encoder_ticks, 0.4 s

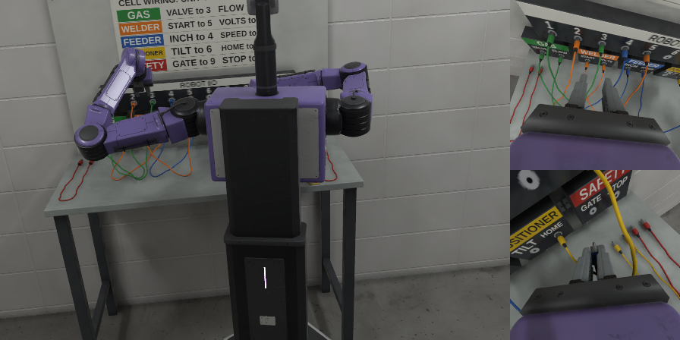R joints 98 7 81 97 17 111 68, 538 48 957, 69 -14 -71, -21 -98 -1, 14. L joints 113 119 101 131 54 96 -4, 388 503 1106, 69 17 -71, 24 -97 0, 30. Torso joints 700. Base. Camera -1446 -211 1628, 90 16 -41, 15 -99 -6
3167,2130,2971,3155,2246,3309,2824,14,3332,3398,3202,3544,2658,3143,2004,30,700,0,0,2048

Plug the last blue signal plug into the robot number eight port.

3226,2153,3060,3163,2332,3254,2680,0,3332,3398,3203,3544,2658,3143,2004,30,700,0,0,2048
